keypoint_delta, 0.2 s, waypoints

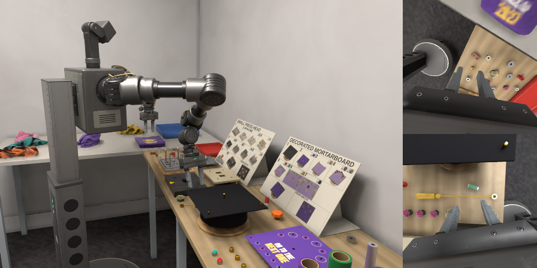R -17 523 1255, 18 94 -29, -85 0 -53, 50. L -333 444 1944, 0 100 0, 84 0 55, 34. Base. Camera 611, 0 23 97, 100 -1 0

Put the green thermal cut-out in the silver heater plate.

R531522466475501460455500515 L500500500 B500500500
